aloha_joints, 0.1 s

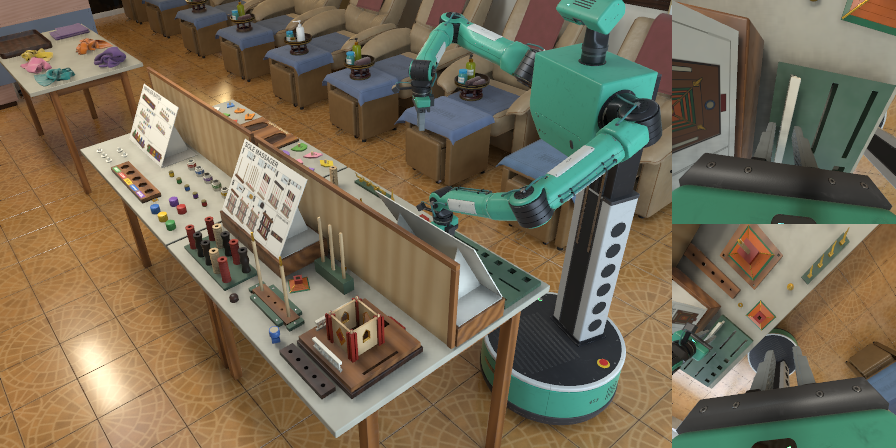R joints 123 72 -123 124 -82 84 -114, 456 -365 1199, 0 0 -100, -30 -95 0, 26. L joints 68 9 -105 80 71 -69 5, 532 -40 877, 0 1 -100, -95 -30 0, 25. Torso joints 819. Base. Camera 1369 1436 2166, -24 -79 -57, -94 34 -7
[1.191, 0.151, -1.839, 1.394, 1.232, -1.209, 0.090, 0.23, 2.152, 1.256, -2.145, 2.159, -1.438, 1.461, -1.992, 0.24, 0.819, 0.000, 0.000, 0.000]

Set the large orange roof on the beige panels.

[1.191, 0.151, -1.839, 1.394, 1.233, -1.210, 0.090, 0.06, 2.152, 1.256, -2.145, 2.159, -1.438, 1.461, -1.992, 0.24, 0.819, 0.000, 0.000, 0.000]
